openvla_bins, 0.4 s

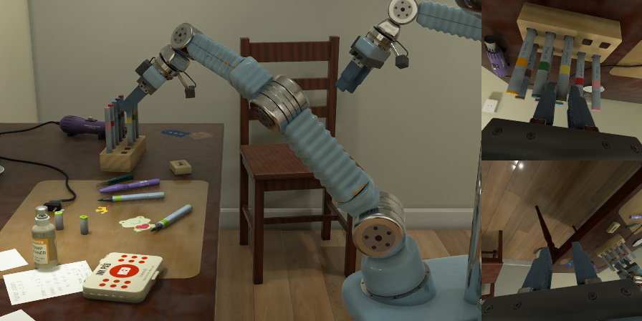R 255 -182 1724, -54 75 37, -58 -1 -81, 34. L -278 -138 1760, -71 65 29, -11 30 -95, 23. Camera 555, 0 -95 -31

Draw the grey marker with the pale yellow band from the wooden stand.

128 128 128 128 128 128 91 128 128 128 128 128 128 0
